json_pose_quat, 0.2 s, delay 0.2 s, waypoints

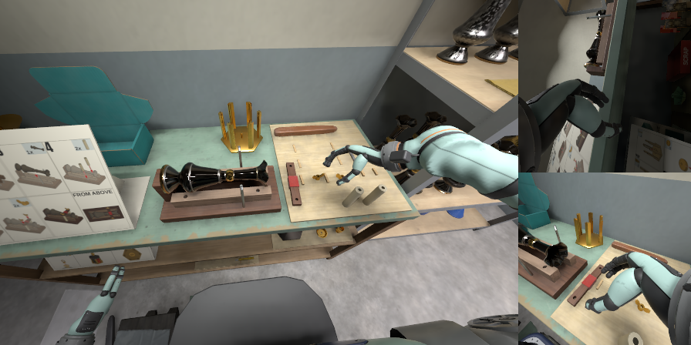R 405 -241 956, -14 59 -79, 99 10 -10, 54, tips 13 6 104, 18 72 106, 4 73 105. L 245 369 759, 84 22 -50, -52 59 -61, 44, tips 13 -10 104, 17 -67 105, 3 -67 105. Base. Head -6 44. Camera 158 -9 1320, 58 -8 -81, -11 -99 2
{"right": {"position": [0.405, -0.241, 0.956], "rotation": [0.268, -0.646, -0.692, -0.179], "gripper": 0.054, "thumb": [0.013, 0.006, 0.104], "index": [0.018, 0.072, 0.106], "middle": [0.004, 0.073, 0.105]}, "left": {"position": [0.245, 0.369, 0.759], "rotation": [0.482, -0.433, 0.751, -0.130], "gripper": 0.044, "thumb": [0.013, -0.010, 0.104], "index": [0.017, -0.067, 0.105], "middle": [0.003, -0.067, 0.105]}, "base": [0.000, 0.000, 0.000], "head": [-0.110, 0.774]}

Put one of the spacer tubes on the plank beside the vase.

{"right": {"position": [0.378, -0.320, 0.936], "rotation": [0.186, -0.631, -0.739, -0.148], "thumb": [0.013, 0.006, 0.105], "middle": [0.004, 0.072, 0.106]}, "left": {"position": [0.245, 0.370, 0.759], "rotation": [0.478, -0.436, 0.751, -0.131], "thumb": [0.012, -0.010, 0.104]}, "base": [0.000, 0.001, 0.000]}
